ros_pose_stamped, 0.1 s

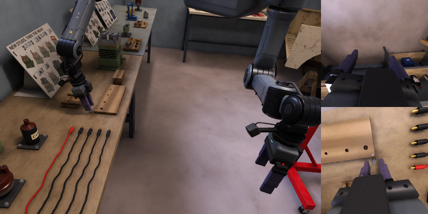R 438 -338 42, -18 19 -97, 73 68 0, 30. L 361 441 192, 13 -4 -99, 87 48 9, 94. Base. Camera 880 488 673, -63 -54 -57, -69 72 8
right_pose: {position: {x: 0.4378, y: -0.3383, z: 0.0420}, orientation: {x: -0.395, y: -0.909, z: -0.051, w: 0.121}}
right_gripper: {position: 0.0300}
left_pose: {position: {x: 0.3613, y: 0.4408, z: 0.1925}, orientation: {x: 0.510, y: 0.857, z: 0.016, w: 0.064}}
left_gripper: {position: 0.0940}
base: {forward: 0.0000, left: 0.0000, turn_left: 0.000}

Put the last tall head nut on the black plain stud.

right_pose: {position: {x: 0.4377, y: -0.3386, z: 0.0379}, orientation: {x: -0.394, y: -0.910, z: -0.050, w: 0.120}}
left_pose: {position: {x: 0.3612, y: 0.4409, z: 0.1924}, orientation: {x: 0.510, y: 0.857, z: 0.016, w: 0.064}}
base: {forward: -0.0001, left: -0.0001, turn_left: 0.000}
